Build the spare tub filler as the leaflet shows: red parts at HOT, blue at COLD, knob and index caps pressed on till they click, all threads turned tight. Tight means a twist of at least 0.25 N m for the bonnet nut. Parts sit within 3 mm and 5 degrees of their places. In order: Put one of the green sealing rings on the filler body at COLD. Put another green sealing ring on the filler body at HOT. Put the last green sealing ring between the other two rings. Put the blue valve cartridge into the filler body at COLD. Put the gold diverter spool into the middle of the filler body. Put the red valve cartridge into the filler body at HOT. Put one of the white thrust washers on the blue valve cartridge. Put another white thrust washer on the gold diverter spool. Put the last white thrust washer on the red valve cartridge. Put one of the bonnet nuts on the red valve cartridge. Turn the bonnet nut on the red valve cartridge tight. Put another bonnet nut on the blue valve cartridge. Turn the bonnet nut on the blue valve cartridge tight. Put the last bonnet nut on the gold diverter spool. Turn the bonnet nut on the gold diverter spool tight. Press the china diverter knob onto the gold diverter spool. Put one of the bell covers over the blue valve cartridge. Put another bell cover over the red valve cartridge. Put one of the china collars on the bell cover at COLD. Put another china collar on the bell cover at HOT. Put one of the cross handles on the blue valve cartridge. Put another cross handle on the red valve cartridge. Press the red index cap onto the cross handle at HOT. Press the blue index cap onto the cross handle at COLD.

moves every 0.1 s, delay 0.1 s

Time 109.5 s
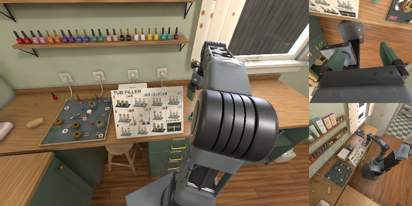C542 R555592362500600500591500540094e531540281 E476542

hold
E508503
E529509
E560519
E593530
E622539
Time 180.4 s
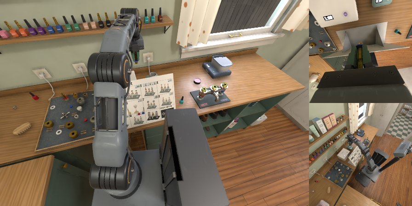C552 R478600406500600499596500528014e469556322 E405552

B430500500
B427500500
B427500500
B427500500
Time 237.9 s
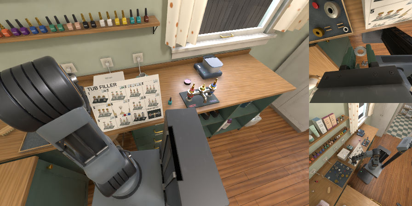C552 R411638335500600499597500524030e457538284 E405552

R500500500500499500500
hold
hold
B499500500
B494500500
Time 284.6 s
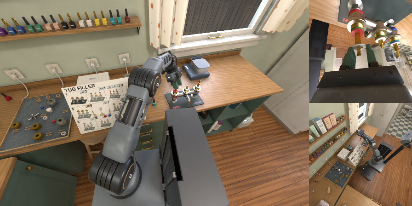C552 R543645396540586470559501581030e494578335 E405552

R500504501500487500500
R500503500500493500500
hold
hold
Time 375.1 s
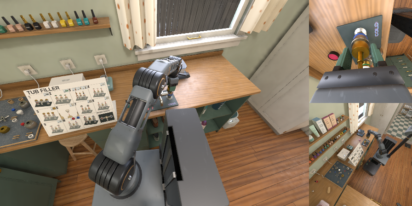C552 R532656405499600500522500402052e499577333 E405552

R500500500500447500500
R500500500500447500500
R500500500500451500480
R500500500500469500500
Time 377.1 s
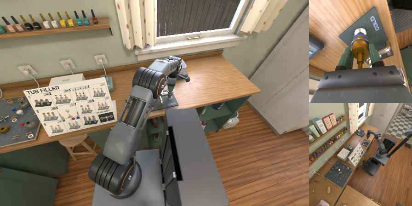C552 R532657404500600500474499404044e498577333 E405552

R500500500500549500500
R500500500500531500500
hold
hold
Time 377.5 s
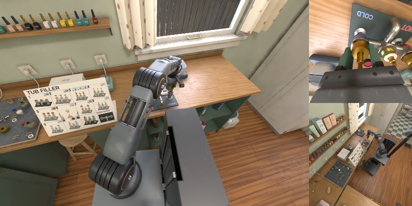C552 R533657405500600499421499438044e499578333 E405552

hold
R499500500500509500500
R499500500500515500500
R499499500500512500500
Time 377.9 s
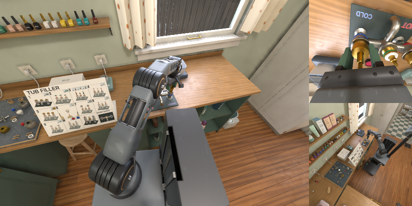C552 R533657405500600499418499443044e498577333 E405552

hold
hold
R500500499500509500500
R500500499500516500500
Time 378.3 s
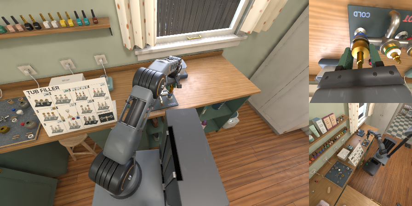C552 R532657405500600500413499451044e498577333 E405552

R500500499500513500500
hold
hold
R499499500500508500500
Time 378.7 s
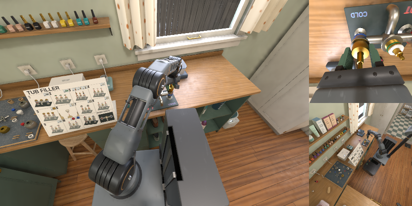C552 R532657405500600500407500464044e498577333 E405552

R500499500500514500500
R500499500500511500500
hold
hold
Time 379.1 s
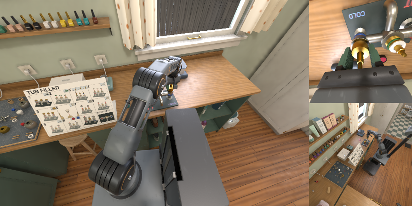C552 R533657405500600500403500475043e499577333 E405552

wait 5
R500499499500502500512
hold
hold
hold
hold
R500499500
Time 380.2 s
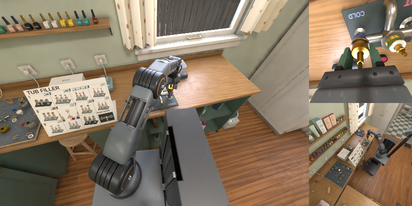C552 R533656404500600500403500477050e499577333 E405552

hold
hold
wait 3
R499501500
hold
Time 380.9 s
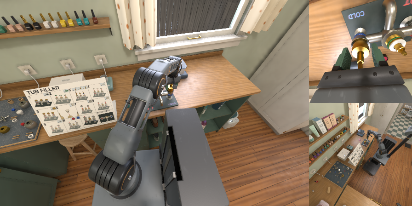C552 R533656405500600500402500478055e499577333 E405552

hold
hold
R500489500
R500477500
R500465500
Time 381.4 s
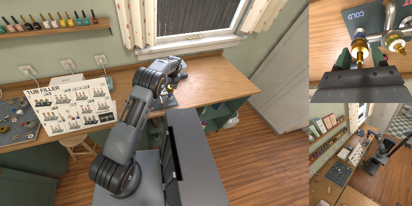C552 R532655404500600499402499478055e498577332 E405552

R497460498500499500500
R484463491500493500500
R468470482499486500500
R453479475499480500500
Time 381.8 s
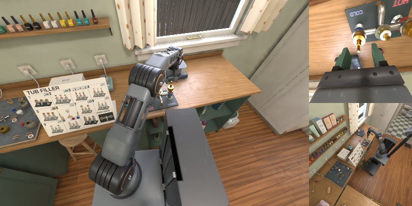C552 R531641404500600500403500476055e495569328 E405552

R446485470500477501500
R442488467500475501500
R441488466499474500500
R441490467499475500500
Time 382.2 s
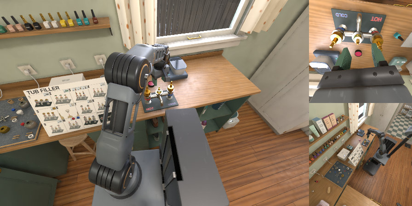C552 R508632391500600500417500444055e484552316 E405552

R441492467499475501500
R441494466500474501500
R441496465500474500500
R441499465499474500500
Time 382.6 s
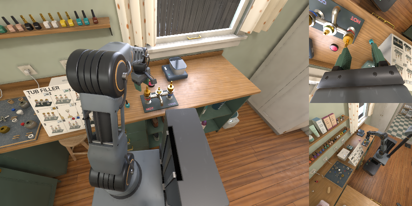C552 R483628377500600500443500418055e473542301 E405552

R441501465499474501500
R443504464499474501500
R443506463499474501500
R443508464500475501500
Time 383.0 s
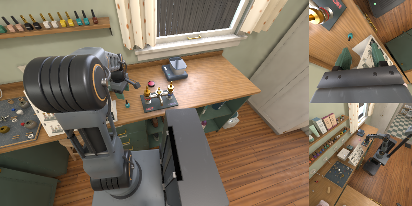C552 R458628362500600499478499402055e467538289 E405552

R443510464500475500500
R443511463499474500500
R443511463499474501500
R445511464499475501500
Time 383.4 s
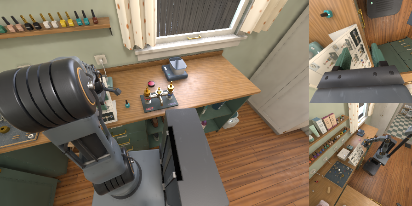C552 R434632347501600499516499401055e464537282 E405552

R447511465499476501500
R453509470500479501500
R462508476500483501500
R473505483500489501500
